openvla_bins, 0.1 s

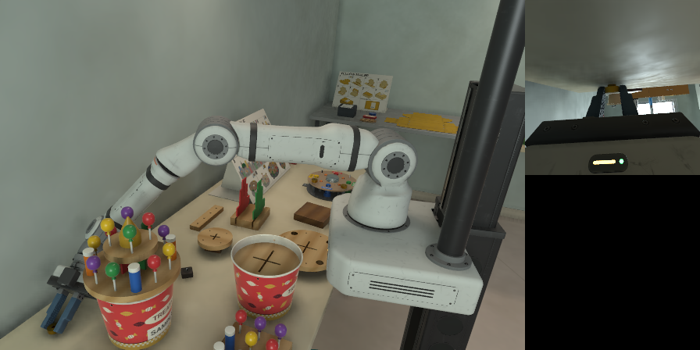R -449 323 803, -26 80 -54, 96 14 -26, 24. Base. Camera 642, 4 -92 -39

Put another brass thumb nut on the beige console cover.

129 126 129 128 128 128 1 128 128 128
